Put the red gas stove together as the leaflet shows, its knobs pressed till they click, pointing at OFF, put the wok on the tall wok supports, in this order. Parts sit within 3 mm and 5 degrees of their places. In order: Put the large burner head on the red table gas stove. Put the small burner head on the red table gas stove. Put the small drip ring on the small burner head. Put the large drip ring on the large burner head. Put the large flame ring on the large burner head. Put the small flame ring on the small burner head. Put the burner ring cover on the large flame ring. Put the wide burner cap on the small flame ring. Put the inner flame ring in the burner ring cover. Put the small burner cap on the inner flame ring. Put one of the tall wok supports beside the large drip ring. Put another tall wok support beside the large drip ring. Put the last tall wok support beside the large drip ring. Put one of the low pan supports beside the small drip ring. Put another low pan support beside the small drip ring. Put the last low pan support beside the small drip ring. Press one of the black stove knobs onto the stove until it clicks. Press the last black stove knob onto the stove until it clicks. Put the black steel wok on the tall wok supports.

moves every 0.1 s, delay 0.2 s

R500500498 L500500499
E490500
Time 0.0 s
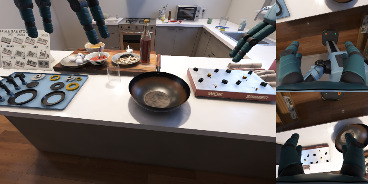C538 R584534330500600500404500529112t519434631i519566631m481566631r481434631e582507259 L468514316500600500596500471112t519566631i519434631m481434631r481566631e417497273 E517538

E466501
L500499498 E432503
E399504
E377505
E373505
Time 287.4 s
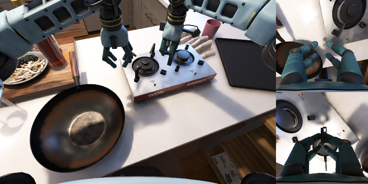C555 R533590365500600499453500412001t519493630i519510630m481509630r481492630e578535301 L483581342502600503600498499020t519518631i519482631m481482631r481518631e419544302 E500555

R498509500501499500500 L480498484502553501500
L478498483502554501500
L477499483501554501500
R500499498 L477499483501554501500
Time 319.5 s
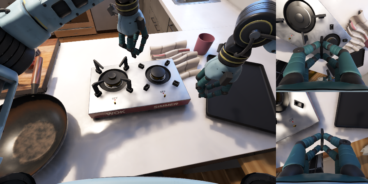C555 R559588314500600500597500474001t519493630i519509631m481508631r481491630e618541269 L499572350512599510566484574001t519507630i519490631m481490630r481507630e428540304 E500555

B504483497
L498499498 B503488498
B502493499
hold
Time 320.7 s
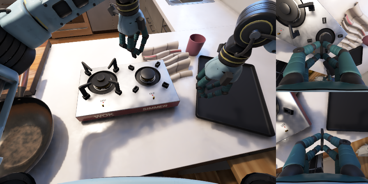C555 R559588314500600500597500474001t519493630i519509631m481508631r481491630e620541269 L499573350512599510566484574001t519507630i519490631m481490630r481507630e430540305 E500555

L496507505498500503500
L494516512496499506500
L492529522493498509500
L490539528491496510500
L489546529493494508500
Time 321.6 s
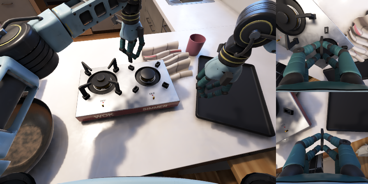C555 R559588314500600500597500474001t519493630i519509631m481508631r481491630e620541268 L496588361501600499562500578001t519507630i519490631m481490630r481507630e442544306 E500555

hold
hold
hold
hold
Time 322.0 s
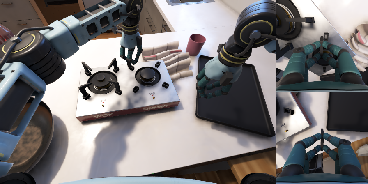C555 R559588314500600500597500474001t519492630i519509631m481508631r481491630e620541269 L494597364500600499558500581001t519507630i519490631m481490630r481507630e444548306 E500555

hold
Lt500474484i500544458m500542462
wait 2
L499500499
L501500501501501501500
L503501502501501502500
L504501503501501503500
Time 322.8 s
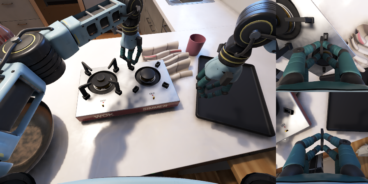C555 R559588314500600500597500474001t519492630i519509631m481508631r481491630e620541269 L494597364500600500558500582001t519507630i519490630m481491630r481508630e443548306 E500555

L504501503502501503500
L504501504502501503500
L504501503502501503500
L502502502
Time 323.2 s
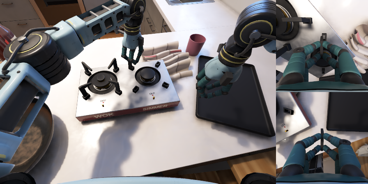C555 R559588314500600500597500474001t519492630i519509631m481508631r481491630e620541269 L496598365498600500558501581001t519507630i519490630m481491630r481508630e447548306 E500555

L501504500
L499505499
L499506498
L499506498
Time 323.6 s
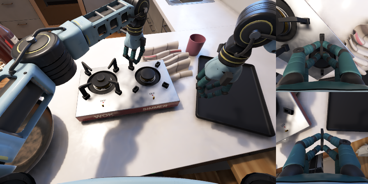C555 R559588314500600500597500474001t519492630i519509631m481508631r481491630e620541269 L497599367495600502559501581001t519507630i519490630m481491630r481508630e451548306 E500555

L499506498
L499506498
L499506498
L499505498
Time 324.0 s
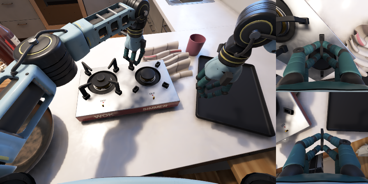C555 R559588314500600500597500474001t519492630i519509631m481508631r481491630e620541269 L497601367495600502559501581001t519507630i519490630m481491630r481508630e451549306 E500555

L499504498
hold
hold
hold
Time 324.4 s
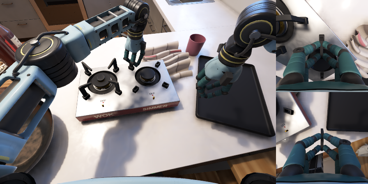C555 R559588314500600500597500474001t519492630i519509631m481508631r481491630e620541269 L497603367495600502559501581001t519507630i519490630m481491630r481508630e451550306 E500555

Lt499477487i500542463m500540467r500462470
L499500498t500489495i500523487m500521488r500480489
Lt500501500i500499500m500499500r500501500
L498499498t500502500i500497500m500497500r500503500
Lt500504500i500496500m500496500r500504500
L498497499t500508500i500493500m500493500r500508500
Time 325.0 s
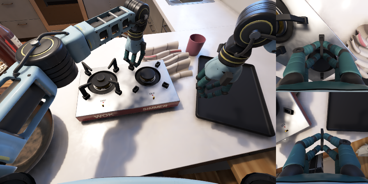C555 R559588314500600500597500474001t519492630i519509631m481508631r481491630e620541269 L497603367495600502559501581004t519509631i519489631m481489630r481509631e451550306 E500555

L499489498500502500500t500509500i500493500m500493500r500508500
L499480498500505500500t500506500i500496500m500496500r500506500
L498475497500516499500i500499500
L497474496500527499500
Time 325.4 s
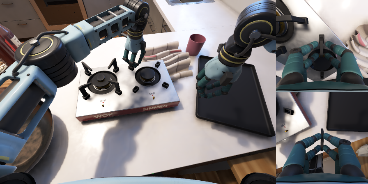C555 R559588314500600500597500474001t519492630i519509631m481508631r481491630e620541269 L497602367495600502560501580019t519517631i519482631m481482631r481517631e451550306 E500555

L495475494499539499500
L494476492499546500500
L492477489499550500500
R498499500 L491479486499551499500
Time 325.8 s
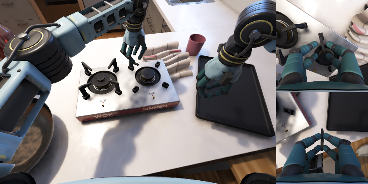C555 R559588314500600500597500474001t519492630i519509631m481508631r481491630e620541269 L496594366496600503581501559020t519518631i519482631m481482631r481518631e449546306 E500555

R494499507 L489481484499551499500
R489499516 L488483482499551499500
R482499528500501500500 L487485481499552500500
R476499538 L487488480499552500500
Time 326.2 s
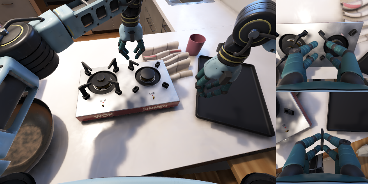C555 R558588316500600500597500474001t519492630i519509631m481508631r481491630e619541271 L494587361499600504600501500020t519518631i519482631m481482631r481518631e439543306 E500555

R471499547501502500500 L486490480499552500500
R468499552501502500500 L486491479499552500500
R466499555501504500500 L486492478499552500500
R465500556501506500500 L485493476500552499500
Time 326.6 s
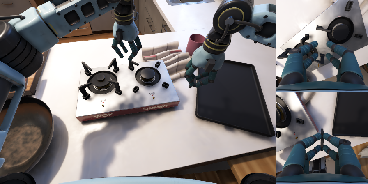C555 R551588327500600499596500473001t519492630i519509631m481508631r481491630e613540279 L490584356501600504587501451020t519518631i519482631m481482631r481518631e433543305 E500555

R464500557502510500500e448495538 L482494471501551499500
R464500557502513500500 L478494466501551499500
R465503556502516500500 L477495463501551500500
R466506555502517500500 L477496463501551501500
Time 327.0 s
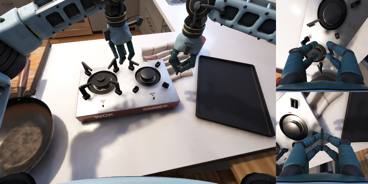C555 R541588345500600498594499466001t519492630i519509631m481508631r481491630e599538292 L486581348503600504547502412020t519518631i519482631m481482631r481518631e424543304 E500555

R470513549502517500500 L479498466500549502500
R475518541502515500500 L482500470500544502500
R483522528502511500500 L486504475498535503500
R490522517502508500500 L490507481498526504500
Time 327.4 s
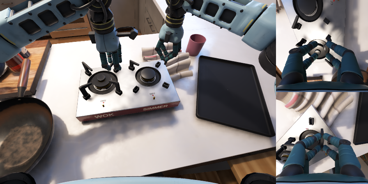C555 R530591364500600498585499448001t519492630i519509631m481508631r481491630e576540303 L478580336504600503488504401020t519518631i519482631m481482631r481518631e411545299 E500555

R496516508 L494506487498515503500
hold
hold
hold
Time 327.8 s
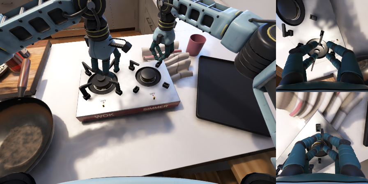C555 R527597369500600499582499442001t519492630i519509631m481508631r481491630e570543305 L476582332502600502466502406020t519518631i519482631m481482631r481518631e409546297 E500555

hold
hold
hold
R500499498
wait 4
R502499498 L501499499
L502499499
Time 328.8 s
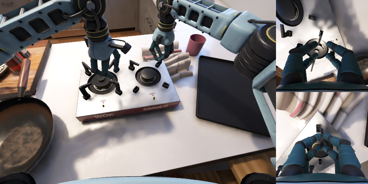C555 R527597369500600500582500442001t519492630i519509631m481508631r481491630e569543305 L475582332502600501465501406020t519518631i519482631m481482631r481518631e408546297 E500555

hold
hold
hold
hold
R499500499501500499500
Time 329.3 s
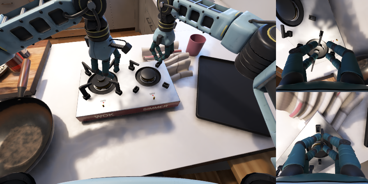C555 R528597369500600500582500442001t519492630i519509631m481508631r481491630e570543305 L476582332502600501465501406020t519518631i519482631m481482631r481518631e409546297 E500555

R497500500502499498500
R496500501502498498500
R495500501503498498500
R494501501503498498500
R494501501503498497500t500525486m500458461r500542462
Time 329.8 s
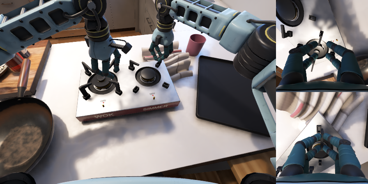C555 R527598370502600501582499443001t519492630i519509631m481508631r481491630e569543305 L476582332502600501465501406020t519518631i519482631m481482631r481518631e409546298 E500555

R495502501503498497500
R497503501
R499505500
R500506499
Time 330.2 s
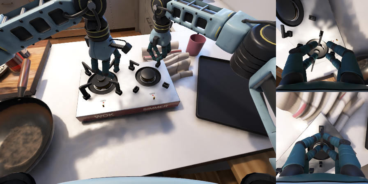C555 R525598371504600504583499445001t519492631i519509631m481508630r481491630e567543305 L476582332502600501465501406020t519518631i519482631m481482631r481518631e409546298 E500555

R501506498
R501506498
R501506498
R500506498
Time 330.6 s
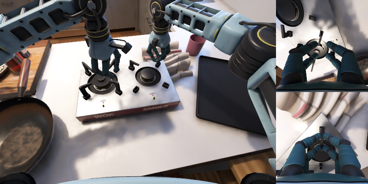C555 R525600371505600505584499445001t519492631i519509630m481508630r481491630e566544305 L476582332502600501465501406020t519518631i519482631m481482631r481518631e409546297 E500555

R500505498
R500504498
hold
L500500498
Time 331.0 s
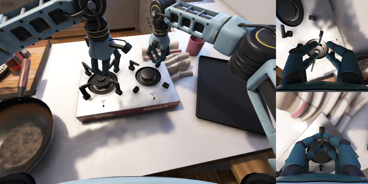C555 R525602371505600505584499445001t519492631i519509630m481508630r481491630e567545305 L476582332502600501465501406020t519518631i519482631m481482631r481518631e409546297 E500555

hold
R500500497
hold
hold
hold
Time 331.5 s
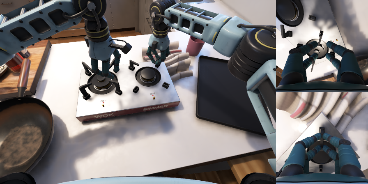C555 R525603371505600505584499445001t519492631i519509630m481508630r481491630e567545305 L476582332502600501465501406020t519518631i519482631m481482631r481518631e408546297 E500555

R500500498t500520490i500464472m500465474r500535474
Rt500507497i500486493m500486493r500514493
Rt500499500i500501500m500501500r500499500
R501499498t500497500i500503500m500503500r500497500
Rt500495500i500504500m500505500r500495500
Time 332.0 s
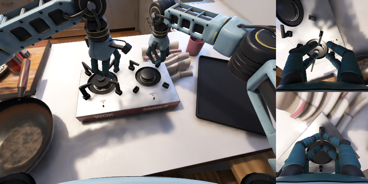C555 R525603371505600505584499445003t519491631i519510631m481509631r481490631e567545305 L476582331502600501465501406020t519518631i519482631m481482631r481518631e408546297 E500555

R501497498t500491500i500508500m500508500r500492500
R501489498500501501500
R501479498500504501500t500496500i500504500r500497500
R503471498500514501500m500502500
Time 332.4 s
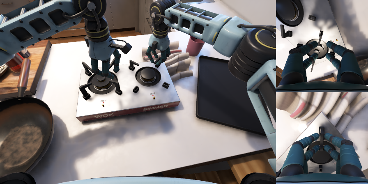C555 R525603371505600505584499445016t519484631i519516631m481515631r481484631e567545305 L476582332502600501465501406020t519518631i519482631m481482631r481518631e409546297 E500555

R506466496499526501500
R512465493499537501500
R519465489499544501500
R525469485499547502500
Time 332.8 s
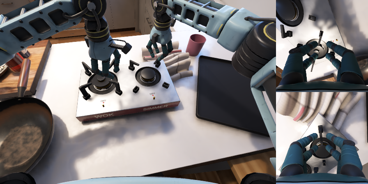C555 R526593370504600504569500428020t519482631i519518631m481518631r481482631e568540305 L476582332502600501465501406020t519518631i519482631m481482631r481518631e409546297 E500555

R530473483499549502500
R534480481500549503500
R538484479501549504500
R544488476501547505500e550493480
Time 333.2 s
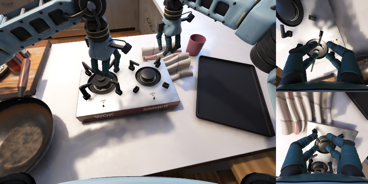C555 R535584366503600501523501403020t519482631i519518631m481518631r481482631e577536302 L476582332502600501465501406020t519518631i519482631m481482631r481518631e408546297 E500555

R549490473501544505500e554493473
R550494472501541504500e550495472
R547497473500537503500e544501473
R538502478498530501500e531502479
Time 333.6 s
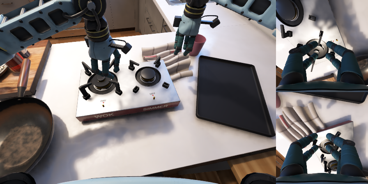C555 R549580358499600503474503403020t519482631i519518631m481518631r481482631e594533294 L476582332502600501465501406020t519518631i519482631m481482631r481518631e408546297 E500555

R527506484497521500500e518504488
R515506490497512499500
R507504495
hold
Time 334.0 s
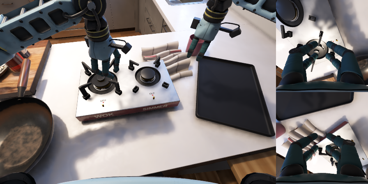C555 R558581353499600503449501414020t519482631i519518631m481518631r481482631e602534289 L476582332502600501465501406020t519518631i519482631m481482631r481518631e408546298 E500555

hold
hold
hold
B500502500
B500505501
